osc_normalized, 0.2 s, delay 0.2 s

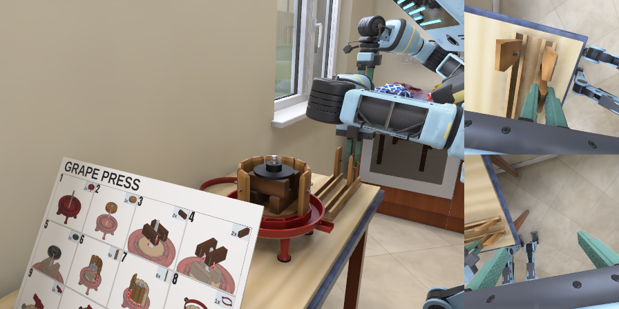R 466 -310 1114, 0 0 -100, 0 -100 0, 110. L 416 -52 914, -1 0 -100, -100 -1 1, 12. Base. Camera 149 1008 1264, 55 -78 -31, -82 -57 -1

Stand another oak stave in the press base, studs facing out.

[0.000, 0.000, 0.000, 0.000, 0.000, 0.000, -1.00, 0.000, 0.000, 0.043, 0.000, 0.000, 0.000, 1.00, 0.000, 0.000, 0.000]
